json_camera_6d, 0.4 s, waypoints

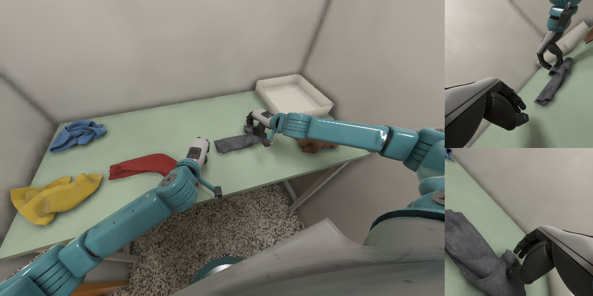R 126 -83 662, -15 34 93, -43 -87 25, 31, tips 15 23 124, 21 69 125, 4 69 125. L -60 19 552, 5 14 99, -11 99 -13, 8, tips 15 -35 124, 21 -58 125, 4 -58 125. Base. Head -22 52. Camera 1304, 0 -62 -79
{"right": {"position": [0.126, -0.083, 0.662], "rotation": [-0.890, 0.360, -0.280, -0.430, -0.868, 0.249], "gripper": 0.031, "thumb": [0.015, 0.023, 0.124], "index": [0.021, 0.069, 0.125], "middle": [0.004, 0.069, 0.125]}, "left": {"position": [-0.060, 0.019, 0.552], "rotation": [0.993, 0.097, -0.066, -0.105, 0.985, -0.134], "gripper": 0.008, "thumb": [0.015, -0.035, 0.124], "index": [0.021, -0.058, 0.125], "middle": [0.004, -0.058, 0.125]}, "base": [0.000, 0.000, 0.000], "head": [-0.385, 0.908]}

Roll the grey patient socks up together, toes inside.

{"right": {"position": [0.125, -0.090, 0.657], "rotation": [-0.890, 0.358, -0.282, -0.437, -0.847, 0.303], "gripper": 0.031, "thumb": [0.015, 0.023, 0.125], "index": [0.021, 0.070, 0.125], "middle": [0.004, 0.070, 0.125]}, "left": {"position": [-0.060, 0.019, 0.552], "rotation": [0.993, 0.097, -0.066, -0.105, 0.985, -0.134], "gripper": 0.007, "thumb": [0.015, -0.035, 0.124], "index": [0.021, -0.058, 0.125], "middle": [0.004, -0.058, 0.125]}, "base": [0.000, 0.000, 0.000], "head": [-0.382, 0.908]}
